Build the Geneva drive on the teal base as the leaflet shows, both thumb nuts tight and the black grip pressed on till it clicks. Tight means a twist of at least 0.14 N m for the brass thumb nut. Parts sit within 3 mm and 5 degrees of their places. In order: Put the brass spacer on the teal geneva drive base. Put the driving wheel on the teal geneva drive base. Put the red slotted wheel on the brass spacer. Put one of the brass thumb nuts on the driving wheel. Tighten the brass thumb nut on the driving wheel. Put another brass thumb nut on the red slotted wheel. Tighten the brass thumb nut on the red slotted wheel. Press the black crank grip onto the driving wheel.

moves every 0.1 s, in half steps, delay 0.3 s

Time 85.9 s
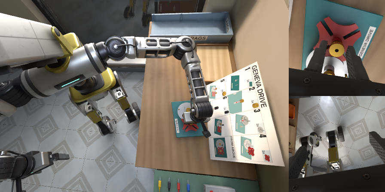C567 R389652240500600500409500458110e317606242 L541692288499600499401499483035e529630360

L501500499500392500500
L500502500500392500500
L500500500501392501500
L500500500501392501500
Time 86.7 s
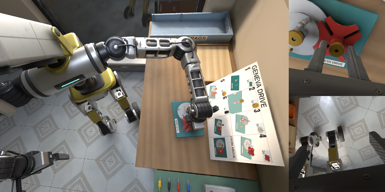C567 R389652240500600500409500458110e317606242 L541692288500600499522499402035e529630359

L500500500501410501500
L500500500500436500500
L500500500500470500500
hold
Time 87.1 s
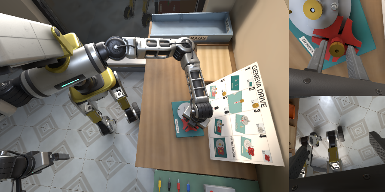C567 R389652240500600500409500458110e317606242 L541692288499600500584501447035e529631359

hold
L500500500500500500465
hold
hold
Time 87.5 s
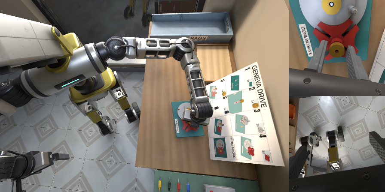C567 R389652240500600500409500458110e317606242 L541692288499600499596501473035e529632359

hold
L500500500500506500500
L500500500500534500500
L500500500500564500500
L500500500500588500500
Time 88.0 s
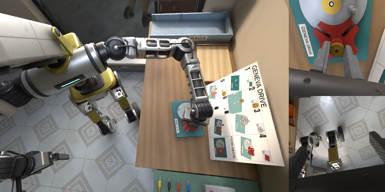C567 R389652240500600500409500458110e317606242 L541692288499600499596501473025e529632359

L500500500500602500500
L500500500500608500500e501492499
L500500500500608500500
L499500501500608500500
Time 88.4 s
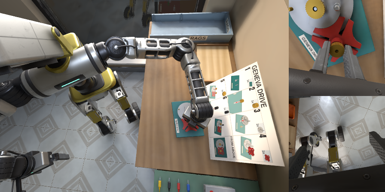C567 R389652240500600500409500458110e317606242 L541692288499600500577501436025e529632359

L499500501499608499500
L499500501500608500500
L499500501500608500500
L499500501500608500500
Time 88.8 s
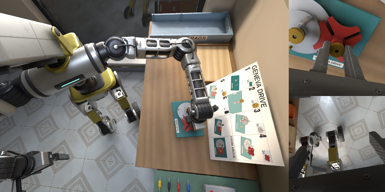C567 R389652240500600500409500458110e317606242 L541692288499600501508501400025e529631358

L499500501500608500500
L500500503500610500500
L500500503500610500500
L500500503500608500500
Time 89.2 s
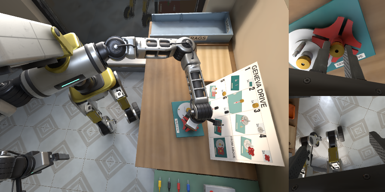C567 R389652240500600500409500458110e317606242 L541693288500600501434501425025e529630358

L500500503500608500500
L500500503500608500500
L501500501501608499500
L501500501501608499500
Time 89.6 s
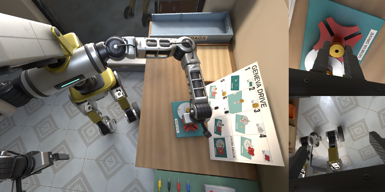C567 R389652240500600500409500458110e317606242 L541693288501600500400501497025e529630359

L501500501500608500500e501492501
L501500501500608500500
L501500501500608500500
L501500501500608500500
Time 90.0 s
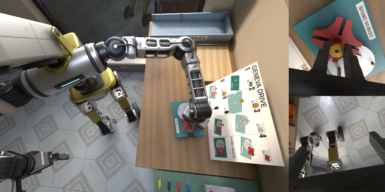C567 R389652240500600500409500458110e317606242 L541693288501600500428501570025e529630359

L501500501501606499500
L501500501500596500500
L501500501500580500500
L501500501500548500500
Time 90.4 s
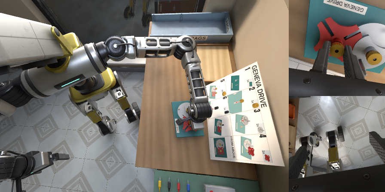C567 R389652240500600500409500458110e317606242 L541693288500600499501501600025e529629359

hold
hold
hold
L501500499499500499511
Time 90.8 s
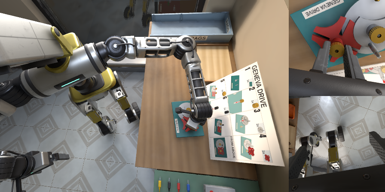C567 R389652240500600500409500458110e317606242 L541693288499600499554501584025e529629359

hold
hold
hold
L499500501500482500500
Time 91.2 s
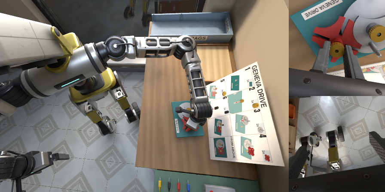C567 R389652240500600500409500458110e317606242 L541693288500600499555501583035e529629359

L499500501500452500500
L500500500500424500500
L500500500501404501500
L500500500501394501500
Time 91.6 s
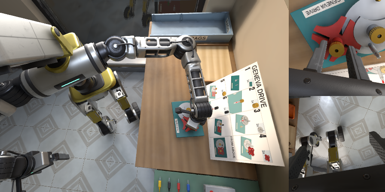C567 R389652240500600500409500458110e317606242 L541693288500600499547501588036e529629359

L500500500500392500500
L500500500500392500500e501494499
L500500500500392500500
L501500499499392499500
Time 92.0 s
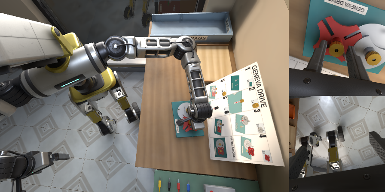C567 R389652240500600500409500458110e317606242 L541693288500600500477500597036e529629359

L500500500500392500500
L500500500500392500500
L500500500500390500500
L500500500500390500500
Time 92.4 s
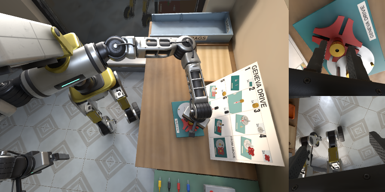C567 R389652240500600500409500458110e317606242 L541693288501600500414501551036e529629359

L500500500500392500500
L500500500500392500500
L500500500500392500500
L499500501500392500500
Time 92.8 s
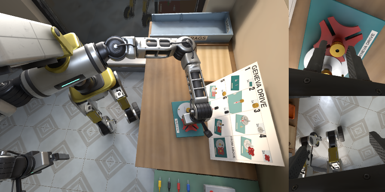C567 R389652240500600500409500458110e317606242 L541693288500600501404501473036e529630359

L499500499500392500500
L500500500500392500500
L500502500501392499500
L500500500501392499500
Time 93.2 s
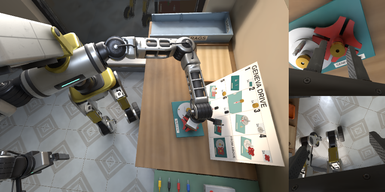C567 R389652240500600500409500458110e317606242 L541693288500600501453501412036e529631359

L499500499500392500500e500498503
L500500500499392499500
L500500500499392499500
L500500500500398500500
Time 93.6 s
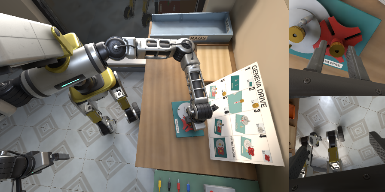C567 R389652240500600500409500458110e317606242 L541693288500600501531501405036e529631358

L500500500500410500500
L500500500500436500500
L500500500500470500500
hold
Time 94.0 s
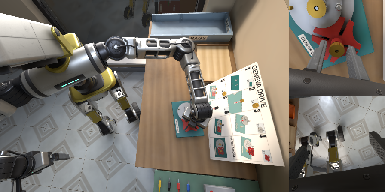C567 R389652240500600500409500458110e317606242 L541693288500600500589500454036e529631359

hold
L500500500500500500465
hold
hold
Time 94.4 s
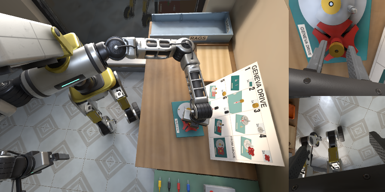C567 R389652240500600500409500458110e317606242 L541693288500600500596500473036e529632359

hold
L500500500500506500500
L500500500500534500500
L500500500500568500500
L500500500500592500500
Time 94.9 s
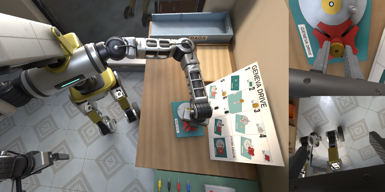C567 R389652240500600500409500458110e317606242 L541693288500600500596500473025e529632359

L500500500499606499500
L500500500497612500500
L499500499500612500500
L499500499499612499500e501492501
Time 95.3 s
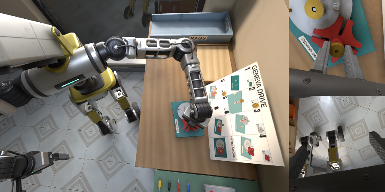C567 R389652240500600500409500458110e317606242 L541693288500600500576500435025e529632359

L499500501499614499500
L499500501500614500500
L499500501500614500500
L499500501500614500500
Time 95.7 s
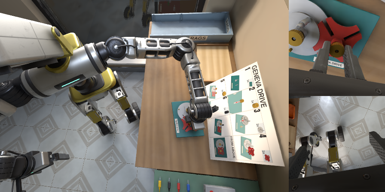C567 R389652240500600500409500458110e317606242 L541693288500600499503499400024e529631359

L499500501500612500500
L499500501500612500500
L499500501500614500500
L499500501500614500500
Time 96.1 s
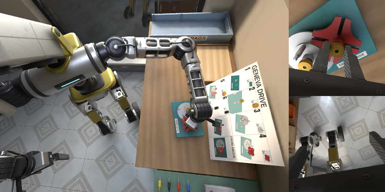C567 R389652240500600500409500458110e317606242 L541693288500600499427499432024e529630359

L499500501500612500500
L499500501500612500500
L500500503500614500500
L500500503500614500500
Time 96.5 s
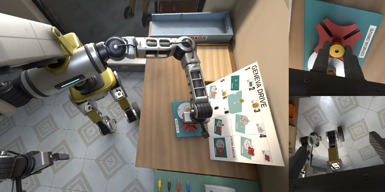C567 R389652240500600500409500458110e317606242 L541693288499600499400499509024e529630359

L500500503500610500500e501490501
L500500503500600500500
L500500503500584500500
L500500503500550500500
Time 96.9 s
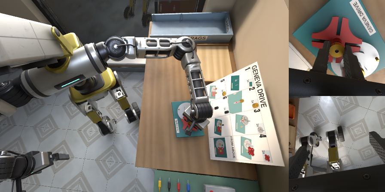C567 R389652240500600500409500458110e317606242 L541693288499600500440500580024e529630359

hold
hold
hold
L500500503500500500511
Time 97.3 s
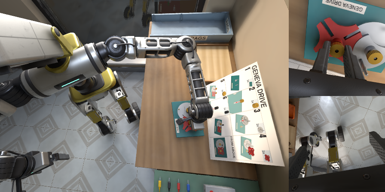C567 R389652240500600500409500458110e317606242 L541693288499600500495500600024e529629359

hold
hold
L501500499
L501500499500480500500
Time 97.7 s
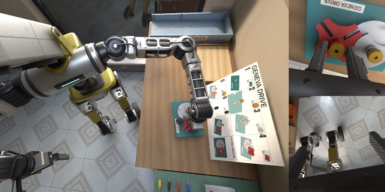C567 R389652240500600500409500458110e317606242 L541693288499600500497500600035e529629359

L500500500500448500500
L500500500500420500500
L500500500500400500500
L499500499500390500500
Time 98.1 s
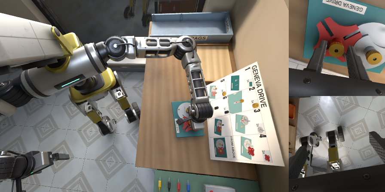C567 R389652240500600500409500458110e317606242 L541693288499600500486500599035e529629359

L500500500500388500500
L500500500501388501500
L500500500501386501500
L499500499500386500500
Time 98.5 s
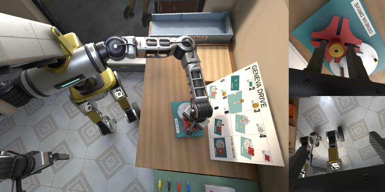C567 R389652240500600500409500458110e317606242 L540693288499600499422500563035e529629359

L500500500500388500500
L500498500500388500500
L500498500501386501500
L500500500500386503500e501494499
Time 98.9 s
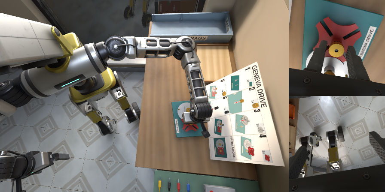C567 R389652240500600500409500458110e317606242 L540693288499600499401499484035e529630359

L500500500500386500500
L500500500500388500500
L500500500501388501500
L501500499501386501500
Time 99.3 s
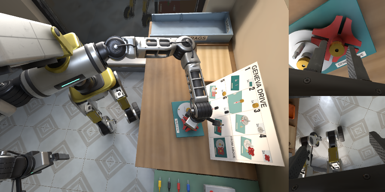C567 R389652240500600500409500458110e317606242 L541693288499600499446498416035e529630359

L500500500501386501500
L500500500501388501500
L500500500501388501500
L500500500500394500500
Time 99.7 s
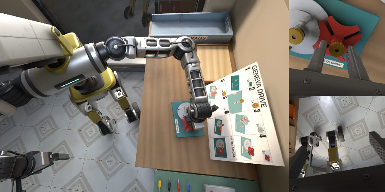C567 R389652240500600500409500458110e317606242 L541693288500600499527499404035e529630359

L500500500500406500500
L500500500501434501500
L500500500501468501500
hold
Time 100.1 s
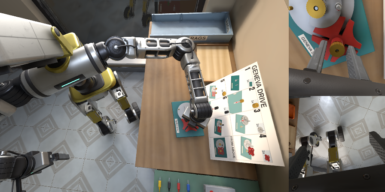C567 R389652240500600500409500458110e317606242 L541693288500600499588500453035e529631359

hold
L500500500500502500465
hold
hold
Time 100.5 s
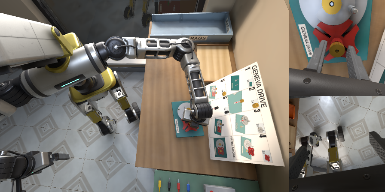C567 R389652240500600500409500458110e317606242 L541693288499600500596500473035e529632359

hold
L500500500500506500500
L500500500499534499500
L500500500499566499500
L499500501500592500500
